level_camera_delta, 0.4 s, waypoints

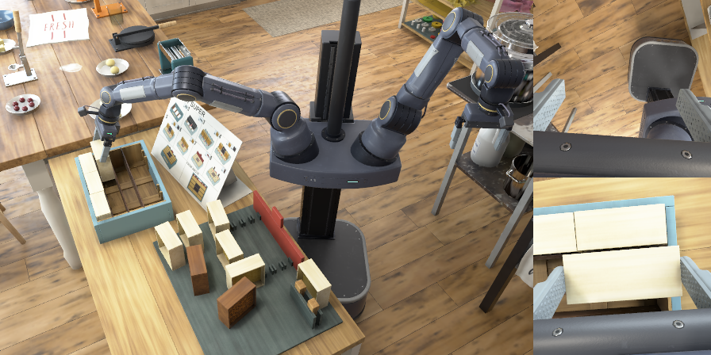R -574 1152 1327, -37 91 -17, -43 -1 90, 107. L 583 858 1025, 0 100 0, -100 0 4, 110. Base. Camera 1314, 1 70 72, 100 -2 0

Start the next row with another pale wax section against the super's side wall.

R501545501500500499503 L500500500500500500500 B500500500
